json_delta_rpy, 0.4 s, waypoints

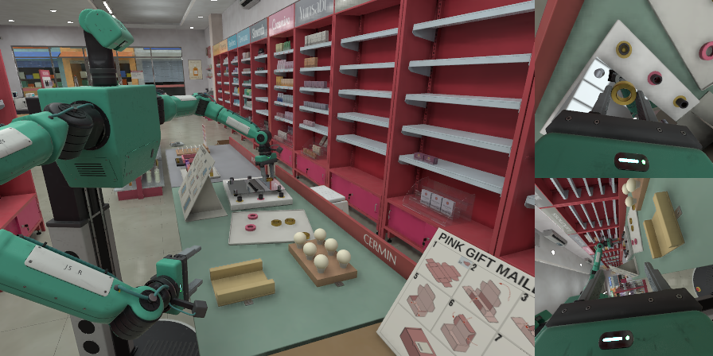R 412 -350 184, 22 96 -16, 0 -16 -99, 74. L 513 552 119, 11 -9 -99, -67 -74 -1, 45. Base. Camera 646 -1005 618, -8 95 -30, 100 8 -2

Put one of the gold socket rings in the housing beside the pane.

{"right": {"position": {"x": 0.0, "y": 0.0, "z": -0.7}, "rotation": {"roll": 0.1, "pitch": 0.0, "yaw": 0.0}}, "left": {"position": {"x": -18.2, "y": 150.0, "z": -4.3}, "rotation": {"roll": -2.3, "pitch": -2.1, "yaw": -0.1}, "grip": 0.32}, "base": {"forward": -0.1, "left": 0.1, "turn_left": 0.0}}
